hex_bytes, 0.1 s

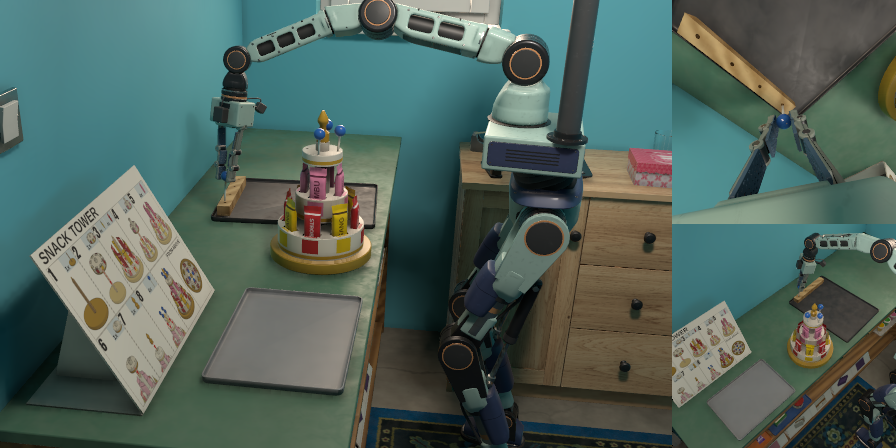R -260 649 1871, -11 98 -15, 80 0 -60, 22. Base. Camera 1518, 1 39 92, 100 -2 0

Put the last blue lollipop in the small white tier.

7A387D6E27CB8176D7DEF800800800
